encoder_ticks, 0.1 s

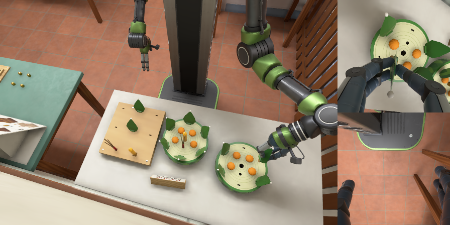R joints -6 -49 110 0 -102 1, 33 -225 742, -1 0 -100, 100 10 -1, 126, tips 0 -75 146, 12 74 147, -12 74 147. L joints 38 16 92 58 -109 85, 532 410 959, 26 -17 -95, 26 -93 24, 0, tips 0 9 144, 12 -7 146, -12 -8 146. Torso joints 697. Base. Camera 774 187 1713, -39 -19 -90, -25 96 -9
1976,1495,3297,2053,890,2055,126,0,-75,146,12,74,147,-12,74,147,2480,2227,3091,2710,806,3009,0,0,9,144,12,-7,146,-12,-8,146,697,0,0,2048

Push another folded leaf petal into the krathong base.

1979,1495,3297,2051,890,2052,126,0,-75,146,12,74,147,-12,74,147,2517,2257,2994,2725,844,3100,0,0,-15,131,12,14,135,-12,14,134,697,0,0,2048
